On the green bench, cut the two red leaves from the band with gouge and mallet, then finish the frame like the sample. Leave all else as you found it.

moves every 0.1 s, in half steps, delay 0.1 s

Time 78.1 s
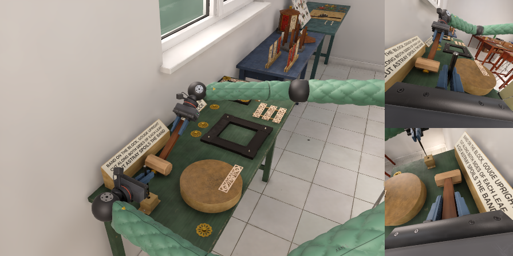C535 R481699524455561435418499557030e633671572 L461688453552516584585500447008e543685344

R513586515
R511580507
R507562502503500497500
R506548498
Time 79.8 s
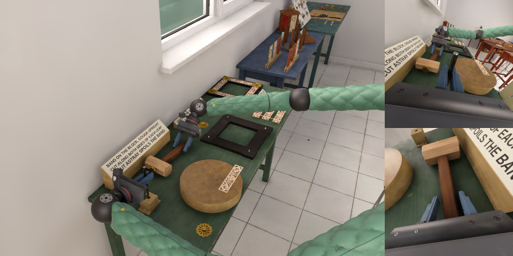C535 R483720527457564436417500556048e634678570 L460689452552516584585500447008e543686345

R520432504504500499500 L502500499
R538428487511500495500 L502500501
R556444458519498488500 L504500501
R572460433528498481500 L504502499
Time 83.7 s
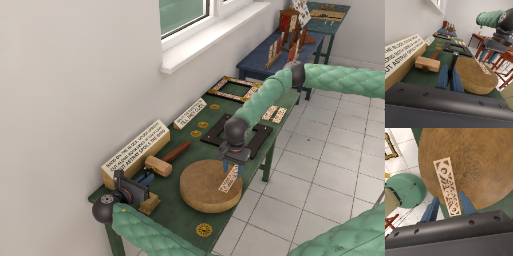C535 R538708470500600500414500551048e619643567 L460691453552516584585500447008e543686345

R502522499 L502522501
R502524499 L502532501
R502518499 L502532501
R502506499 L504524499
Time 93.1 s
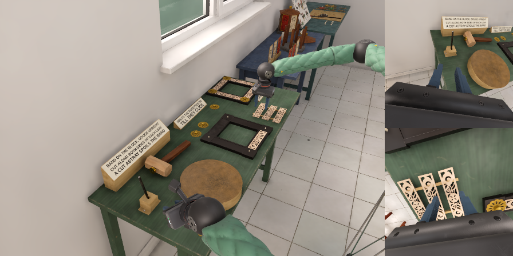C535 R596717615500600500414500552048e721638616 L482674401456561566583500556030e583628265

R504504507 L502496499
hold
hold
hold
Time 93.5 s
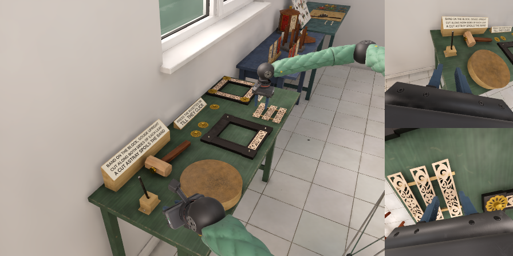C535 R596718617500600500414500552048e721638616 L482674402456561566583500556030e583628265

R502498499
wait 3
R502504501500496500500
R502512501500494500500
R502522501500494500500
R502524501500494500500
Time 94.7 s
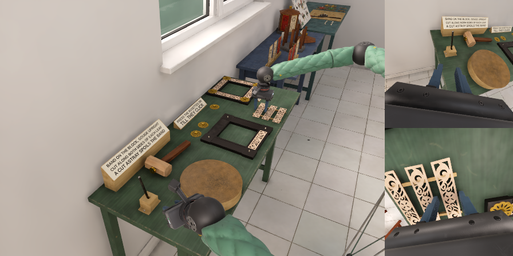C535 R596724617500600500412500548048e720640616 L482674402456561566583500556030e583628265

R502498499501500502485
hold
hold
hold
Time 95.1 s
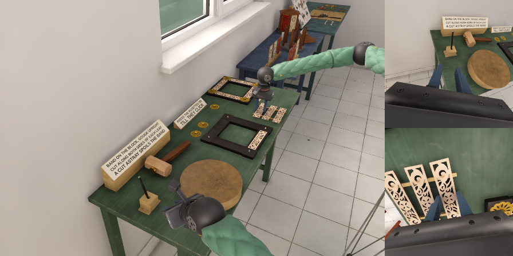C535 R596724617500600500412500548036e720640616 L482674402456561566583500556030e583628265

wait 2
R502494499500498500500
R499488496
R490474482500490500500
R479462464500480500500
R461456441500468500500e449488498
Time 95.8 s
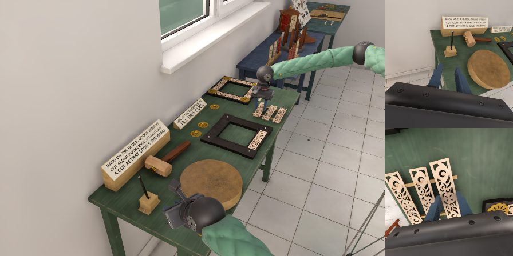C535 R594719613500600500409500541036e719639616 L482674402456561566583500556030e583628265

R449458421500458500500e434486497
R441472407500450500500
R434484398500444500500
R436494398500442500500
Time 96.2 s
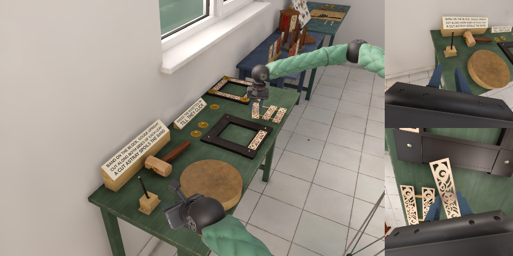C535 R582714595500600501400500508036e706637615 L482674401456561566583500556030e583628265

R436496398498442501500
R437498400498444501500e404506478
R434498397500442500500
R434496397500442500500
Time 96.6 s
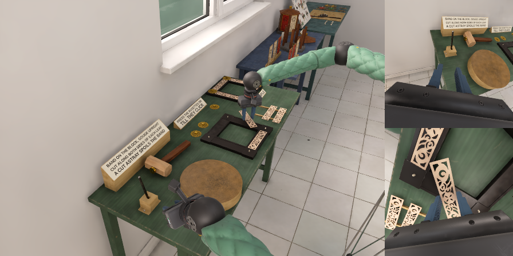C535 R568714574500600500406500467036e687638611 L482674402456561566583500556030e583628265

R436496398500444500500
R434498397498442501500
R434498397499442502500e397508455
R437504402501448502500e400506452
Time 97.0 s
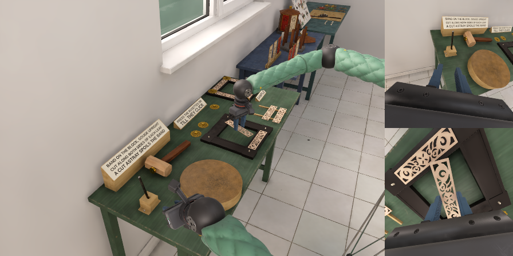C535 R554714553500600500426500432036e668639604 L482674401456561566583500556030e583628265

R441510407501454502500e404510449
R454522424500466500500
R469526451500480500500
R486522473
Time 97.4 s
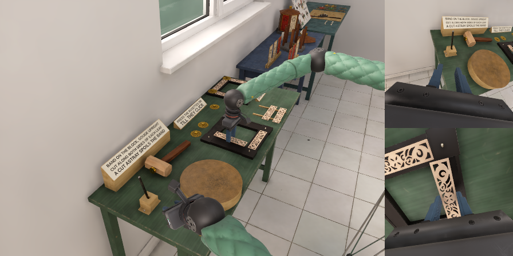C535 R543719537500600500447501415036e654641596 L482674402456561566583500556030e583628265

R497512488
R502502501498500501500
hold
hold
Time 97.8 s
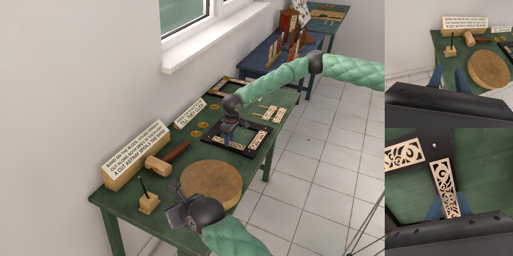C535 R542720536500600500447500415036e653642596 L482674402456561566583500556030e583627265

R502498499
hold
hold
hold
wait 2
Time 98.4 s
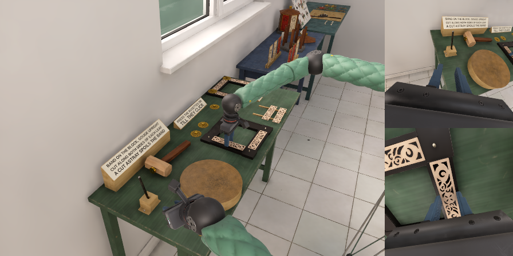C535 R542720536500600500447500415036e652642596 L482674401456561566583500556030e583627265

R504500501
R505504503
R505506503
R502504501
hold
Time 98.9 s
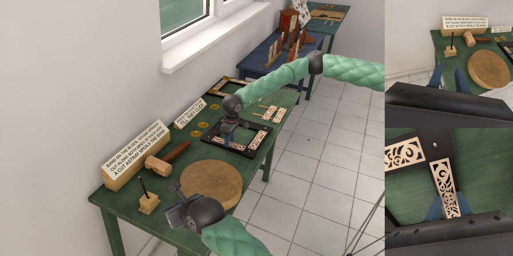C535 R543721536500600500447500415036e653643596 L482674401456561566583500556030e583627265

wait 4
R502498501
R502500501
hold
hold
hold
R502498499500500500507
hold
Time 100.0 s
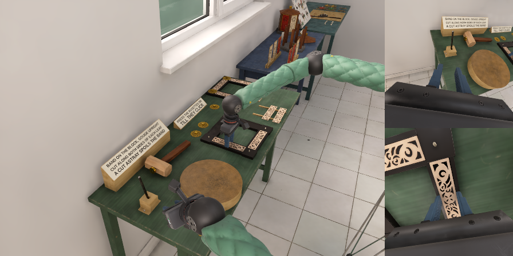C535 R543722536500600500447500415036e653643595 L482674401456561566583500556030e583628265

hold
hold
R502496501
R502490501
R502488501
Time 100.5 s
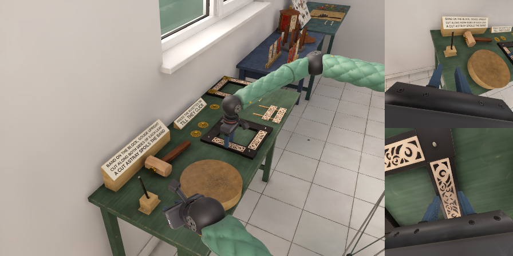C535 R542721537500600500447500415043e653643596 L482674401456561566583500556030e583628265

hold
hold
R504496499
hold
R508492506501502502505
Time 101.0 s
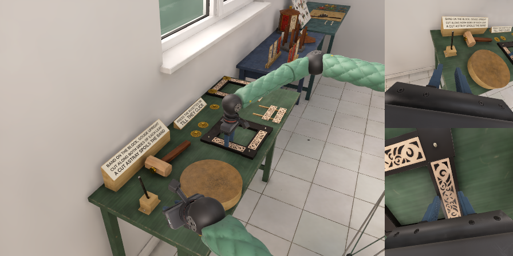C535 R543720536500600500447500415043e653642596 L482674401456561566583500556030e583627265

R516488518501508502500
R532478536500520500500
R552470556500534500500
R568468576500546500500
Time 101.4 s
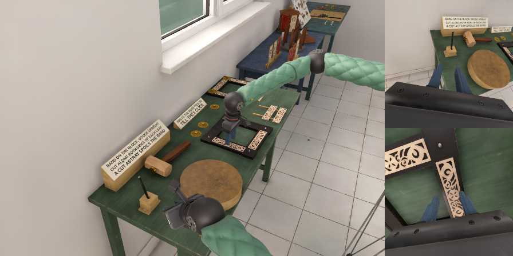C535 R547718541500600500439500421048e660641600 L482674402456561566583500556030e583627265

R578478585500554500500
R581488591500558500500e584494538
R583496590500558500500e587494535
R584496592500558500500
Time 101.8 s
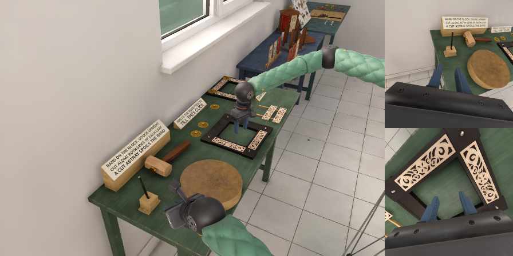C535 R562714559500600500414500449048e680639609 L482674402456561566583500556030e583628265

R584496592500558500500
R584498592500558500500
R584498594499558498500
R584498594498558499500e590494515
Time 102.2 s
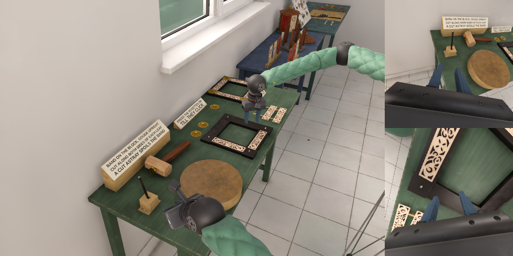C535 R579714577500600500401500489048e702638614 L482674401456561566583500556030e583628265

R583500590500558500500
R584500592500558500500
R583504590500554500500
R575508584500546500500
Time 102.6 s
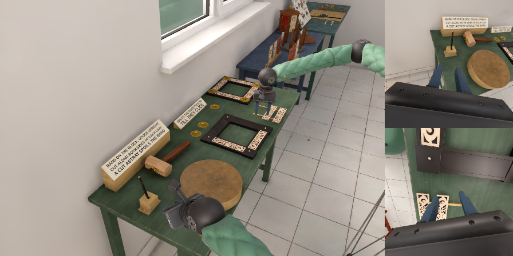C535 R596714596500600500404500529048e722637616 L482674401456561566583500556030e583628265

R565514572500536500500
R544516550500522500500
R525514528502512499500e508500500
R512508511e498498501
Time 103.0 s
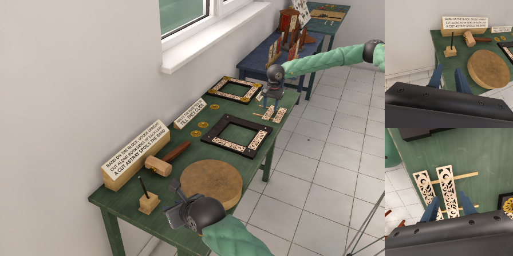C535 R608718609500600500414500551048e732637616 L482674402456561566583500556030e583628265

hold
hold
hold
hold
hold
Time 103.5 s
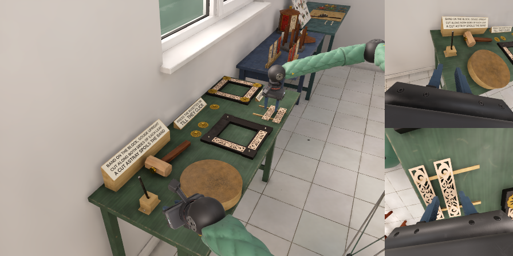C535 R609718610500600500414500551048e733637616 L482674402456561566583500556030e583628266

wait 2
R502504499
R502512501
R502520501
R502524501498502501500
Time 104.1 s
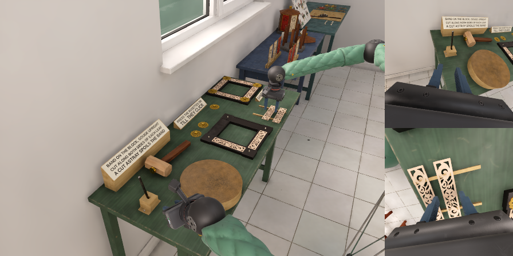C535 R609721610500600500414500551048e732637615 L482674402456561566583500556030e583628265

R502518501
R502510501
hold
hold
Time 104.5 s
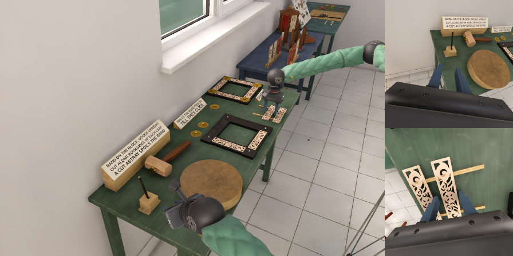C535 R609724610500600500415500552048e732639615 L482674402456561566583500556030e583628265

hold
R502498499500500500485
hold
hold
hold
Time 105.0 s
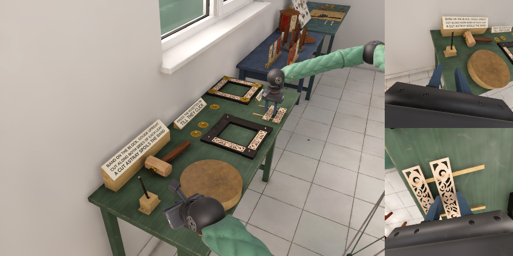C535 R609724610500600500415500552036e732639615 L482674402456561566583500556030e583628265

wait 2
R500494500
R498488499
R485472492
R468460482
R441456470
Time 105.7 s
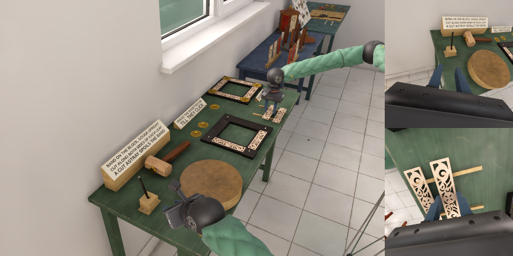C535 R606720609500600500415500552036e729638616 L482674402456561566583500556030e583628265

R419460459e408494500
R402472450
R397484449
R396494445
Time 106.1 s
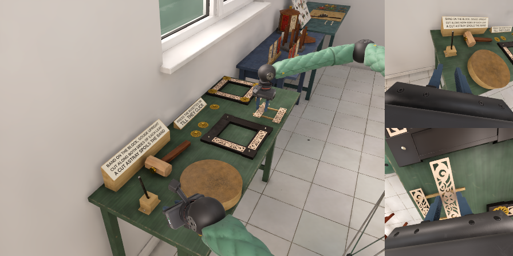C535 R589714600500600500415501552036e710637615 L481674402456561566583500556030e583628266

R394496444
R394498444501502502500
R395496448e380508469
R392496445e372506461
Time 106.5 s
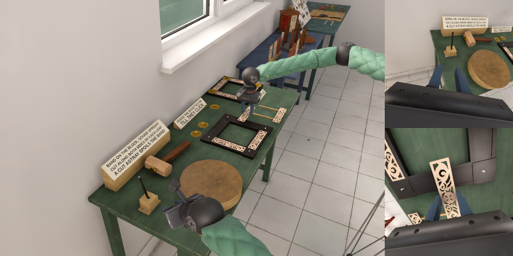C535 R567714589500600500415501553036e687639611 L482674402456561566583500556030e583628265

R392498445
R399506449
R407512453
R422520461
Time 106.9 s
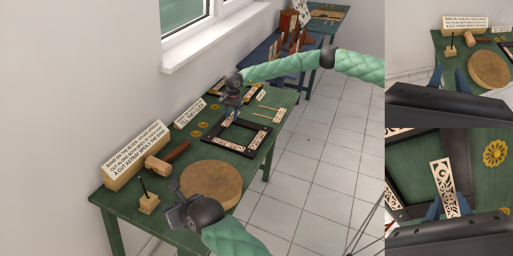C535 R544715578500600500415501553036e665641602 L482674401456561566583500556030e583627265

R448526474
R475520487
R492510494
R500502500
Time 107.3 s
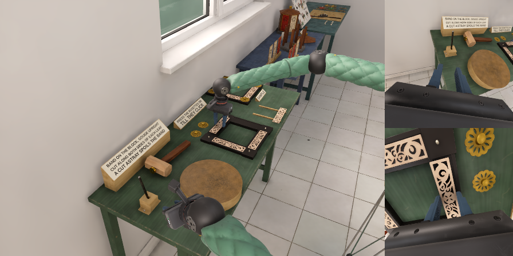C535 R534719573500600500415500553036e657644598 L482674402456561566583500556030e583627265

hold
hold
hold
hold
hold
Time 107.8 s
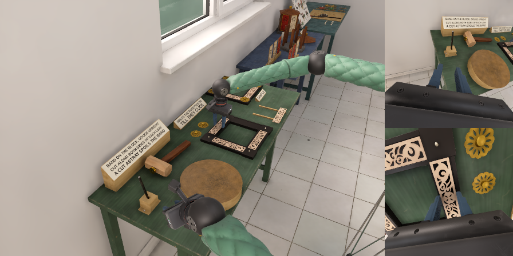C535 R534720573500600500415500553036e657644598 L482674401456561566583500556030e583627265

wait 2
R501500502
R499504502
R499506502
R502506501
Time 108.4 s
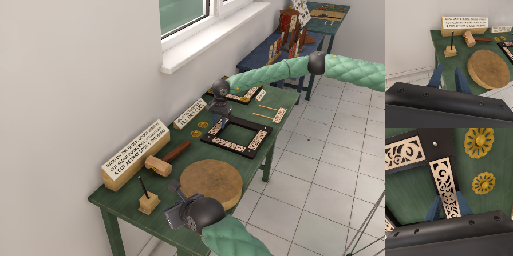C535 R533721574500600500415500553036e657644598 L482674401456561566583500556030e583627265

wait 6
R502498501
hold
hold
R502498499
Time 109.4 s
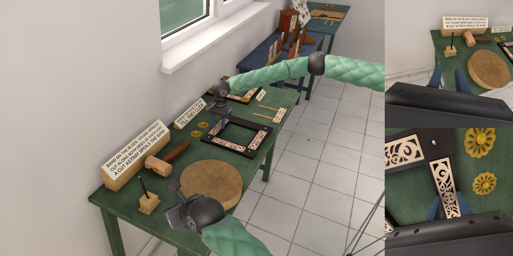C535 R533722574500600500415500553036e657645598 L482674401456561566583500556030e583627265

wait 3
R502496501
R502492501
R502492499
hold
R502500499
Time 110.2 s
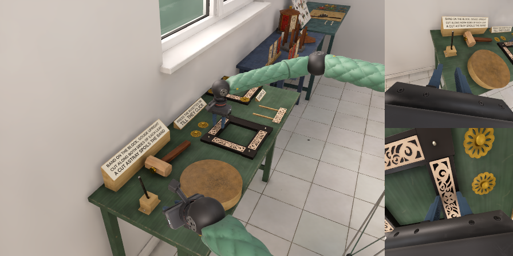C535 R533721574500600500415500553036e657644598 L482674401456561566583500556030e583627265

R502502499
R502502499
R502500501
hold
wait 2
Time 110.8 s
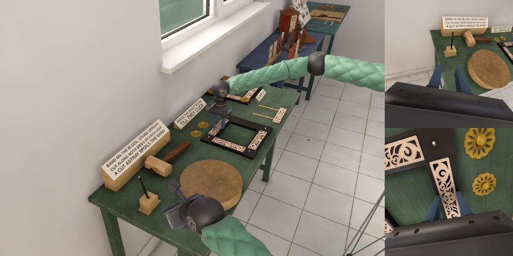C535 R533722574500600500415500553036e657645598 L482674401456561566583500556030e583627265

R502498501500500500507
hold
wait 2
R502496499
R502490499
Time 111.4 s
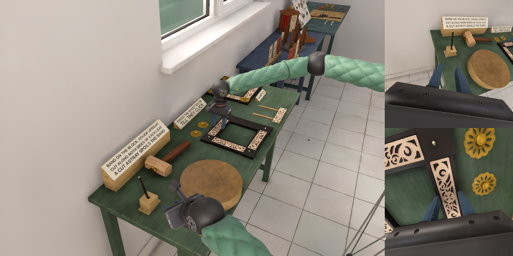C535 R533722574500600500415500553043e656645598 L482674402456561566583500556030e583627265

R502488499
R502490501
hold
hold
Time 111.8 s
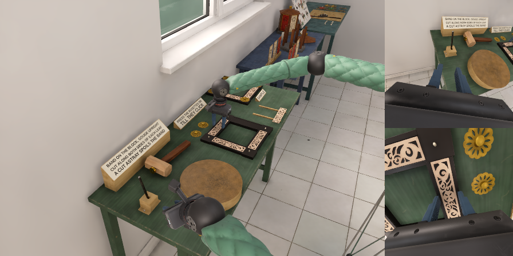C535 R533720574500600500415500553043e657644598 L482674401456561566583500556030e583627265

hold
R518488505500500500505
R536480510
R565470522
R591468531
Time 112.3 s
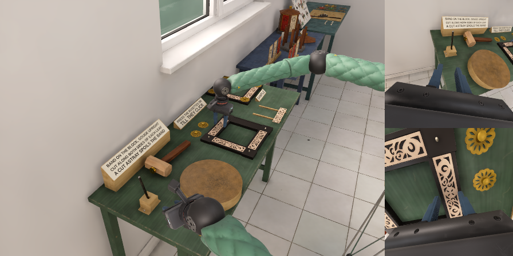C535 R538718575500600500415500553048e663643601 L482674402456561566583500556030e583627265

R614472539
R621484541e600486541
R623494543
R623498543
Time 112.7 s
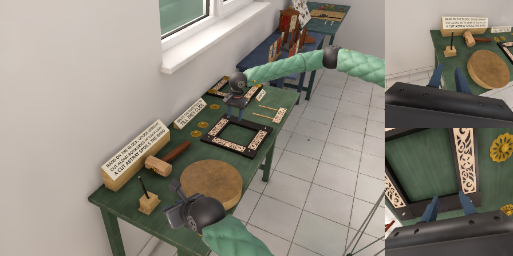C535 R560714583500600500415499553048e686639611 L482674401456561566583500556030e583628265

R623500541499498498500
R625500542
R628498543
R625498542
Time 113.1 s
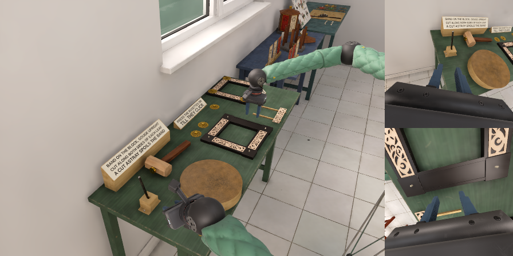C535 R586714591500600500415500552048e712638615 L482674402456561566583500556030e583628265

R625498542e616490505
R623502541500498500500e613486500
R609510537
R588520530
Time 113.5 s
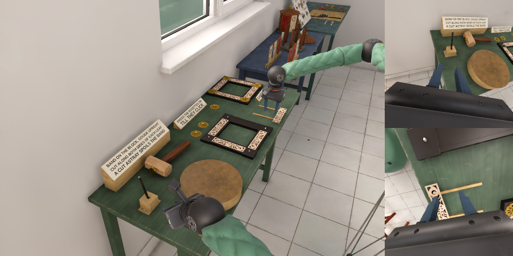C535 R613715600499600500414499551048e737635615 L482674401456561566583500556030e583628265

R556518521
R528512510
R509506502
hold
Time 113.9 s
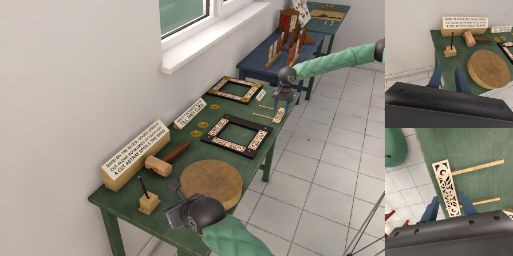C535 R621718603500600500414500551048e744636614 L482674402456561566583500556030e583628266

hold
hold
hold
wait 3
R502504501
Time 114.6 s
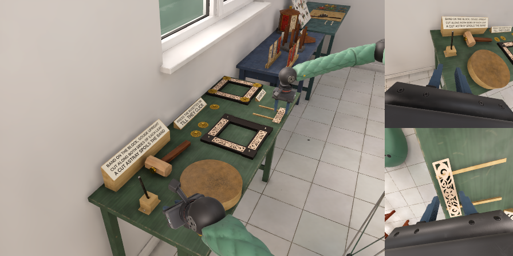C535 R621718603500600500414500551048e744636614 L482674402456561566583500556030e583628266

R502512501500498500500
R502522501500496500500
R502524499500496500500
R504518499
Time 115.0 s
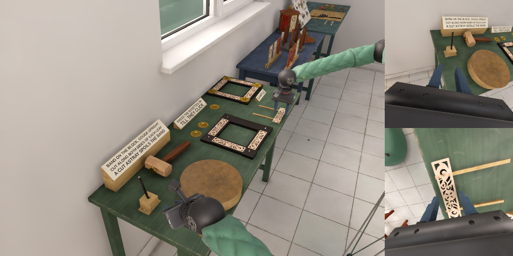C535 R621722603500600500413500549048e743637614 L482674402456561566583500556030e583628266

R504508501
R502502501
hold
hold
hold
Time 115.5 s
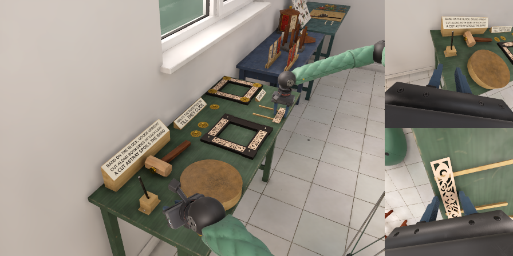C535 R621724603500600500413500549048e743637614 L482674402456561566583500556030e583628266

R502498499500500500485
hold
hold
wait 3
R502492499
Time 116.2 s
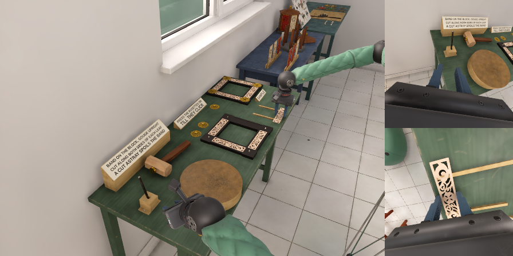C535 R621724603500600500413500549036e743637614 L482674402456561566583500556030e583628266

R498484499498504501500
R483468492500518500500
R464454484500536500500
R438452473500560500500e431494508
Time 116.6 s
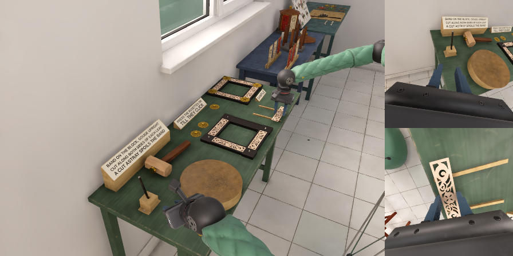C535 R617718601500600500420500560036e740637615 L482674402456561566583500556030e583628265

R419464466500578500500e406498507
R405478459500590500500
R401492456501596502500
R404498458501598502500
